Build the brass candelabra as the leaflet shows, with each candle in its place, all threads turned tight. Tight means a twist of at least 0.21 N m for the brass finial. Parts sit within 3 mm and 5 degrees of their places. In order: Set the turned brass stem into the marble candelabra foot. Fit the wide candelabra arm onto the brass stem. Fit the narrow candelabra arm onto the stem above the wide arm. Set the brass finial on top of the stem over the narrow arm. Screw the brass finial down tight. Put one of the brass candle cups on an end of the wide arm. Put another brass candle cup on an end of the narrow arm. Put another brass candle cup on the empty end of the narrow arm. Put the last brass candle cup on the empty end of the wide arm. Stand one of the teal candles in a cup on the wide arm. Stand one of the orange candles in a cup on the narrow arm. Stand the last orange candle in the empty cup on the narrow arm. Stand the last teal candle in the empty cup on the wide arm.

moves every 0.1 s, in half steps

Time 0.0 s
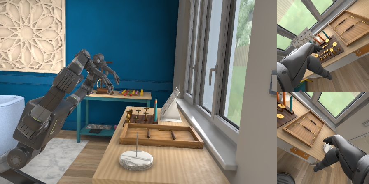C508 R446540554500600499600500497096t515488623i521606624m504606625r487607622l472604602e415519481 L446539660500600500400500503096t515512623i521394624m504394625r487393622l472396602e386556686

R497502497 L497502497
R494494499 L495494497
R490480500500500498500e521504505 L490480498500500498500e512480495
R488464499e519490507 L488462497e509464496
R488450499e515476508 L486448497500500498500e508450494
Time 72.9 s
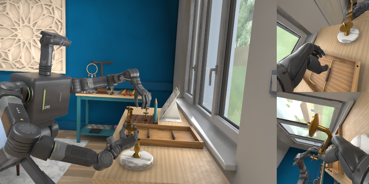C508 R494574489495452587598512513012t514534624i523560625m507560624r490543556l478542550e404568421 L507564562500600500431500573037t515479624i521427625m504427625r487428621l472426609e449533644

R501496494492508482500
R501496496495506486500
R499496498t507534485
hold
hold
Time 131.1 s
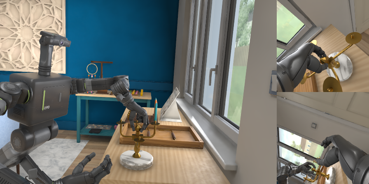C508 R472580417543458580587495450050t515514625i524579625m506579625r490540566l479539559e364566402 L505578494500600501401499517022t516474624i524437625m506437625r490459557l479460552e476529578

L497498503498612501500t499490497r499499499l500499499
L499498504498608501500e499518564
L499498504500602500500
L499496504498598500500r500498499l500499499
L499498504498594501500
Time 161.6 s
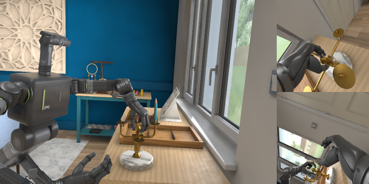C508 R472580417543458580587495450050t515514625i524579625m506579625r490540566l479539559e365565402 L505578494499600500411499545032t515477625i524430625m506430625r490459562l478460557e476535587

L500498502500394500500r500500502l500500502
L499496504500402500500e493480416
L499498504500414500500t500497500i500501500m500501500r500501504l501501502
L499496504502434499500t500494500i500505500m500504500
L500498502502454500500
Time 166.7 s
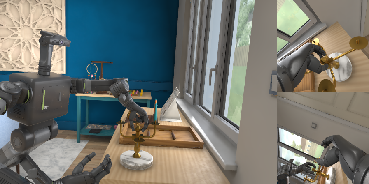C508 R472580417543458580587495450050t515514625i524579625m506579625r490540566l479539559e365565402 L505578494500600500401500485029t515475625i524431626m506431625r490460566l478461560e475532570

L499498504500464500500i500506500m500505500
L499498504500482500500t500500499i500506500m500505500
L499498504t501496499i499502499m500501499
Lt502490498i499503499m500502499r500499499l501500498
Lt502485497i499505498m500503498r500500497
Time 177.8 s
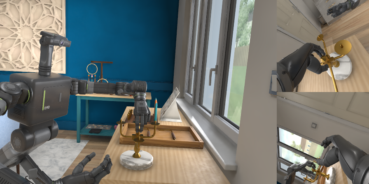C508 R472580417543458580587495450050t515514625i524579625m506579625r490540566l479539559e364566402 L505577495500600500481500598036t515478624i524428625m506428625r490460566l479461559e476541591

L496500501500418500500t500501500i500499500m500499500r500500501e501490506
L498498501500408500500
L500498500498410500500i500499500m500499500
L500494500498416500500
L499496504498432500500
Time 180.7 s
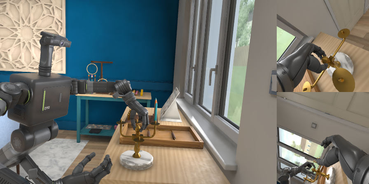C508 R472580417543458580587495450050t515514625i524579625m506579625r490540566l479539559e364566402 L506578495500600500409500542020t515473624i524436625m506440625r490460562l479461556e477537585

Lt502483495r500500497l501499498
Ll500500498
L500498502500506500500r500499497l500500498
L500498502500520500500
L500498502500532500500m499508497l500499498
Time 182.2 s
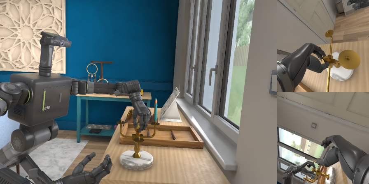C508 R472580418543458580587495450050t515514625i524579625m506579625r490540566l479539559e364566402 L506578495500600500445500584018t521472624i523435626m505444624r490457556l478458551e476541592

L498498501500498500500
Lt490475491m500505498
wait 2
Lt490475491
Lt495481494i499514496m500504498
L498496501t496492498i500505499m500502499
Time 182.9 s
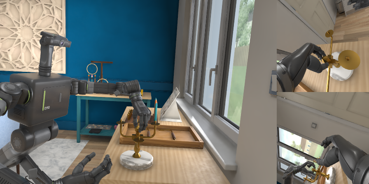C508 R472580417543458580587495450050t515514625i524579625m506579625r490540566l479539559e364566402 L506578495500600500445500583018t519472624i523435626m505444624r490457556l478458551e476541592

L498494501t501500500i500499500m500499500
L498490501t500501500i500499500
L498484501t500501500i500498500m500498500
L498470501t500502500i500498500m500498500
L499458504t499504500i500495500m500494500r500500501l500500501
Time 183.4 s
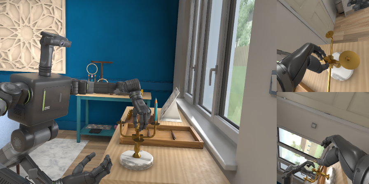C508 R472580417543458580587495450050t515514625i524579625m506579625r490540566l479539559e364566402 L506575495500600500445500584024t520475624i523432626m505441625r490457556l478458551e476540591

L500452508500498500500t497509500i500492500m500483500r500500503l500502504
L500454518500494500500t496505500i500495499m501486500r500501504l500501503
L501458541500488500500m501491500r500502507l501502505
L501464566500480500500r500501504l500500503
L502472589500472500500t499500500r500499503l500500503e487484571
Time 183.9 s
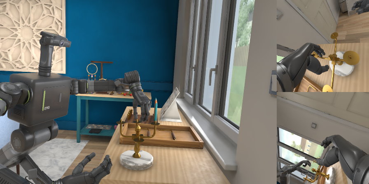C508 R472580417543458580587495450050t515514625i524579625m506579625r490540566l479539559e364566402 L506565502500600500439500579040t516481624i523426625m506426625r490459562l478460556e475536596

L498482602500466500500t499500500m500499500r500500502l500500502e481486582
L498492613500464500500r500500502
L497498618500464500500
L494508620500464500500r500501501l501500501
L493510617500464500500r500501501
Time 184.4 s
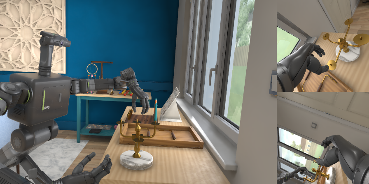C508 R472580418543458580587495450050t515514625i524579625m506579625r490540566l479539559e364566402 L506563529500600500418501557041t515481624i523426625m506425625r490459565l478460558e468535619

L491514615502466500500
L491518617501466502500r500500501l500501501
L491520617501466502500e441506583
L489520617500468500500e434504581
L489522615500468500500
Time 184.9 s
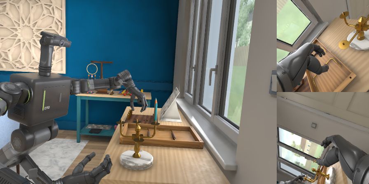C508 R472580418543458580587495450050t515514625i524579625m506579625r490540566l479539559e364566402 L503568558500600500405500531041t515481624i523426625m506425625r490460566l478461560e454537639

L487526614500468500500
L487528614502468500500
L487526614502470500500
L485528614502470500500
L486528612500470500500
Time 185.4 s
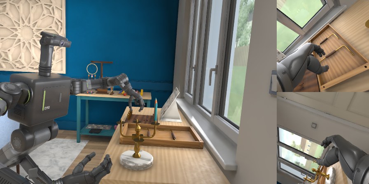C508 R472580418543458580587495450050t515514625i524579625m506579625r490540566l479539559e364566402 L500575587500600500400500505041t515481624i523426625m506425625r490460566l478461560e434539655

L485530614500470500500
L484528611500470500500
L483530613500470500500
L484530611500470500500e423502523
L483528613502472500500e426500517
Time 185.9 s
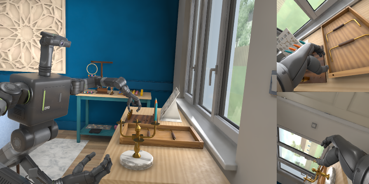C508 R472580418543458580587495450050t515514625i524579625m506579625r490540566l479539559e365566402 L496583615500600500402500479041t515481624i523426625m506425625r490460566l478461560e413538663

L484528611500472500500e431498512
L482530611502472500500e436494510
L482528611500470500500
L482528611500472500500
L481528613500472500500
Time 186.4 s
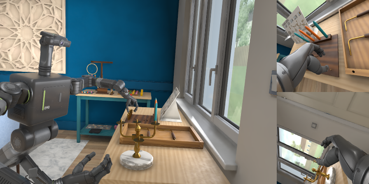C508 R472580418543458580587495450050t515514625i524579625m506579625r490540566l479539559e365566402 L492591643500600499411499455041t515481624i523426625m506425625r490460566l478461560e397537665

L481526606502474499500
L483524599502476499500e471502499
L484522585502480500500
L487520571500482500500
L489516553500486500500
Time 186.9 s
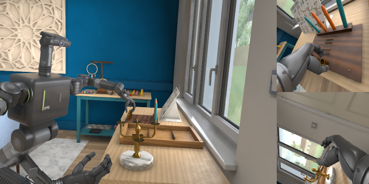C508 R472580418543458580587495450050t515514625i524579625m506579625r490540566l479539559e365566402 L488597664500600500420500440041t515481624i523426625m506425625r490460566l478461560e390537665

L493512537500490500500
L495510521
L497510514502496500500
hold
L500500500
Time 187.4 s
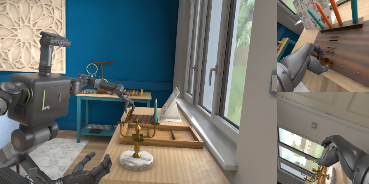C508 R472580418543458580587495450050t515514625i524579625m506579625r490540566l479539559e365566402 L486600672500600500424500435041t515481624i523426625m506425625r490460566l478461560e390537665

hold
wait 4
L501498496
hold
hold
hold
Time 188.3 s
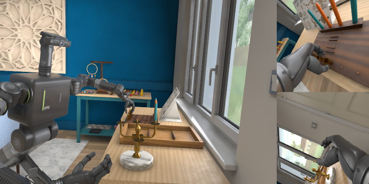C508 R472580418543458580587495450050t515514625i524579625m506579625r490540566l479539559e365566402 L486600672500600500424500435041t515481624i523426625m506425625r490460566l478461560e390537665

L500514498t500495500i501504500m500504500
L500528498t500489500i501509500m500510500
L500534498t500488500i500511500m500511500
L500526500t500489500i500511500m500511500
Lt500499499i500501500m500500499
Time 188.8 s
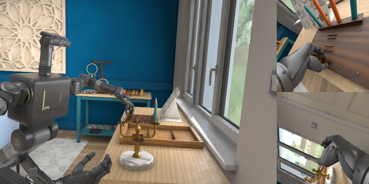C508 R472580418543458580587495450050t515514625i524579625m506579625r490540566l479539559e365566402 L486606672500600500424500435024t515473625i524436625m506433626r490460566l478461560e392537665

Lt500493497i499499499m500502498r500500498l501499498
L500502498t501486495i499501498m500504497r500500497
Lt501490497i499501499l501500497
Lt500492498i500503499r500500497l501500497
Li499504499m500507498r500500497
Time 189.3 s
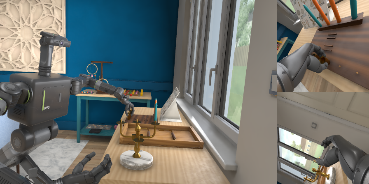C508 R472580418543458580587495450050t515514625i524579625m506579625r490540566l479539559e365566402 L486607672500600500424500435023t516471623i524435624m506432625r490460562l479461556e392537665

Lm500506499r500500497l500500498
Li499503500r500500497l500500498
Ll500500498
Lr500499497l500499498
L498496500
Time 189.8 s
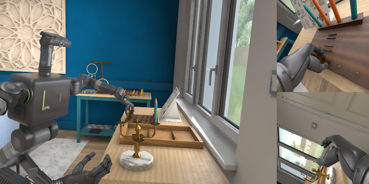C508 R472580418543458580587495450050t515514625i524579625m506579625r490540566l479539559e365566402 L486607672500600500424500435023t516472624i523435625m506433625r490459558l479460553e392537665

L498484500e492506500
L499468494i500503499r499499498l500499498
L504460474500504500500
L504462450500508500500
L506464421500514500500m500506498r500498499
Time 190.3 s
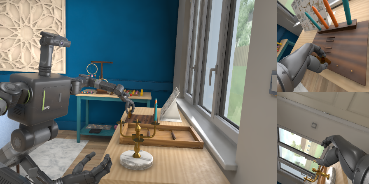C508 R472580418543458580587495450050t515514625i524579625m506579625r490540566l479539559e365566402 L487600665500600500422500437023t516472624i524435625m506432625r490458556l478459551e391537665

L507464401500518500500t499491498m500507497l500499500
L510462389500520500500t500489497i499504499m500508497
L508462387500520500500t500487497i499505499e533508500
L509462385498522500500e542510498
L509462385498524500500m499508497e544508498
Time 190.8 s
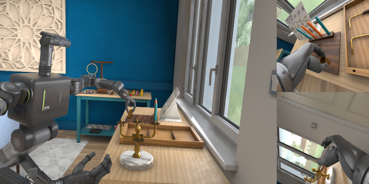C508 R472580418543458580587495450050t515514625i524579625m506579625r490540566l479539559e365566402 L490591638501600500412501452022t515472624i523436625m507433625r490457556l478458551e397538665

L507462384500524500500m499509497e557506495
L504462386500524500500
L506458386500526500500
L506460386500526502500
L506460386500526502500
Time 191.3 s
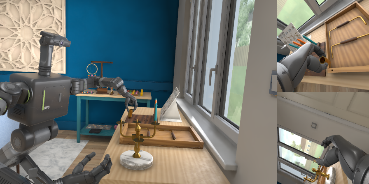C508 R472580418543458580587495450050t515514625i524579625m506579625r490540566l479539559e365566402 L492581610500600501404500472022t515472624i523436625m506433625r490457556l478458551e413539663

L506460386498526500500
L504460388498528500500
L504460388500528500500
L504460388500528500500
L504460386500528500500
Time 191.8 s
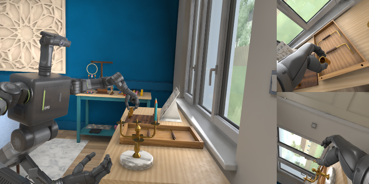C508 R472580418544458580587495450050t515514625i524579625m506579625r490540566l479539559e365566402 L493572581500600500400500496022t515472624i523436625m506433625r490457556l478458551e436539654

L504460386500530500500e589488435
L504464388498530500500e580484433
L506464388498530500500e575482427
L504466386498530500500e573486419
L504466386500530500500t498492498i500502499m500506498e567482415
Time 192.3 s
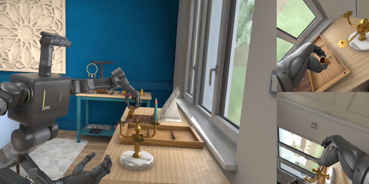C508 R472580418543458580587495450050t515514625i524579625m506579625r490540566l479539559e365566402 L495563553500600500402500521022t515472624i523436625m506433625r490457556l478458551e457535636

L505468384500530500500e562484412
L506470386498528500500e552482412
L506476386498528500500i500502500e546486410
L509476385499528498500e539482404
L509480385500528500500t500491498m500507498
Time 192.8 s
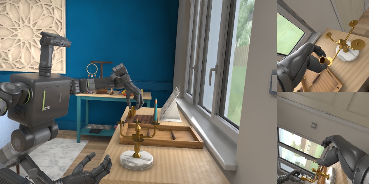C508 R472580418544458580587495450050t515514625i524579625m506579625r490540566l479539559e364566402 L498558526500600500410500543023t514472624i524436625m506433625r490457556l478458551e470531613

L509482383498528500500t500489497i500503499m500508497
L509488385498528500500t501487497i499504499m500509497
L509492385499526498500
L511494385499526498500t501486496i499504499m500510496
L511498383498524500500e504494398
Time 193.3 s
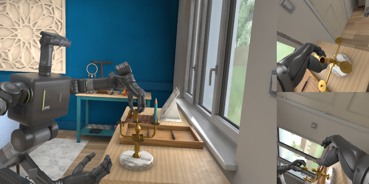C508 R472580417543458580587495450050t515514625i524579625m506579625r490540566l479539559e364566402 L501555494500600500424500564022t515471624i524436625m506433625r490457556l478458551e476529588

L513502386498524500500
L514506390498522500500
L514510398498520500500
L512512414499516498500
L510514431499512498500
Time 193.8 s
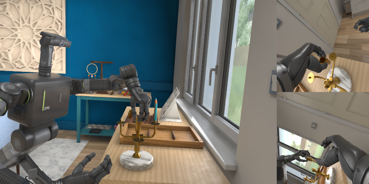C508 R472580417543458580587495450050t515514625i524579625m506579625r490540566l479539559e364566402 L504557470499600501435499576022t515471624i524436625m506433625r490457556l478458551e473530563

L508514450498508500500
L506512466498506500500
L503510480t499489497m500509497
L501508488t499492498i500503499m500508497
L501504496
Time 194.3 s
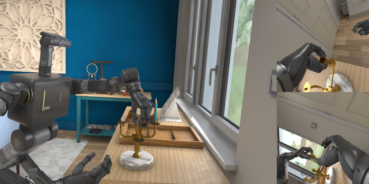C508 R472580417543458580587495450050t515514625i524579625m506579625r490540566l479539559e364566402 L506561460500600500439500579022t515472624i524436625m506433625r490457556l478458551e471531554

hold
Lt500490498i499502500
hold
hold
hold
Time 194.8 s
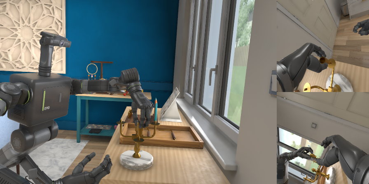C508 R472580417543458580587495450050t515514625i524579625m506579625r490540566l479539559e364566402 L506561460500600500438500579022t515472624i523436625m506433625r490457556l478458551e471531554

hold
L498498508
hold
hold
hold
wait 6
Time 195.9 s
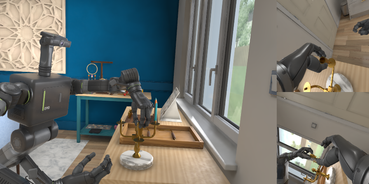C508 R472580417543458580587495450050t515514625i524579625m506579625r490540566l479539559e364566402 L506561461500600500438500579022t515472624i523436625m506433625r490457556l478458551e471532555

L496500501498502501500
L496502499497502505500
L496506501
L498508501
L497510503
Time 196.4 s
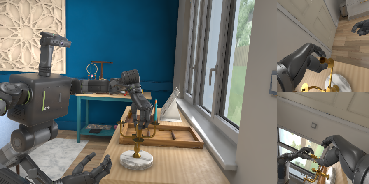C508 R472580417543458580587495450050t515514625i524579625m506579625r490540566l479539559e364566402 L505563460498600499439500579022t515472624i523436625m506433625r490457556l478458551e471533555

L499510504
L497510503
L500510502e500500502
L500510502
L500508502
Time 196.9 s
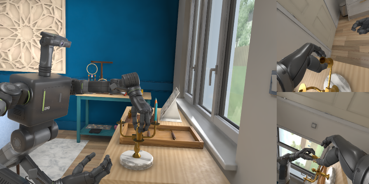C508 R472580417543458580587495450050t515514625i524579625m506579625r490540566l479539559e364566402 L505566460498600498439500579022t515472624i523436625m506433625r490457556l478458551e472534555

L497508503
L497506503
hold
L500502502t500489497i500503499
Lt500488497i500504499
Lt500486496m500509497
Lt500490497i499503499m500507498
Lt500497500i500501500m500502500
L499498504t500501500i500499500m500499500
L499496504t500502500i500498500m500498500
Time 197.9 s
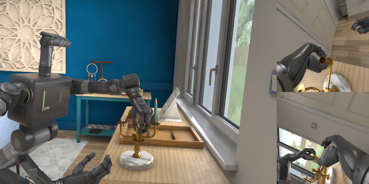C508 R472580417543458580587495450050t515514625i524579625m506579625r490540566l479539559e364566402 L505567460498600498439500579024t515473625i524437625m506433625r490457556l478458551e472535555

L499492504t500502500i500497500m500498500
L498478501t500502500i500497500m500498500
L498466501498500500500t500506500i500493500m500494500r500501502l500501501
L498462501t500507500i500492500r500502504l501502503
L499470504r500504505l501502506
